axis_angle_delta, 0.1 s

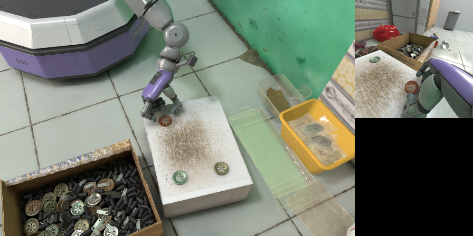R 547 -353 124, 42 -32 -85, -62 -79 0, 26, tips 16 17 107, 17 79 105, 6 36 86, -9 31 78, -18 32 70. Camera 756 -793 816, -21 54 -82, 93 36 0

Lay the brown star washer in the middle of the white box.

position: 0.3 -0.3 -1.1; rotation: -0.48 -0.72 0.50 0.1; gripper: 2.6; thumb: 0.0 0.0 0.0; index: 0.0 0.0 0.0; middle: 0.0 0.0 0.0; ring: 0.0 0.0 0.0; little: 0.0 0.0 0.1
